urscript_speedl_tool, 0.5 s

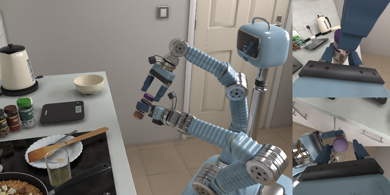R 18 527 1108, -50 85 -17, -63 -22 74, 72. L -12 580 1096, -73 2 68, 61 48 64, 46. Camera 1524, 0 44 90, 100 0 0

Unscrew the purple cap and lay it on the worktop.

speedl(in_tool([0.000, 0.000, 0.013, 0.00, 0.00, 0.00]), a=5) # right
rq_move(60) # right
speedl(in_tool([0.001, -0.001, 0.000, 0.00, 0.00, 0.00]), a=5) # left
rq_move(156) # left
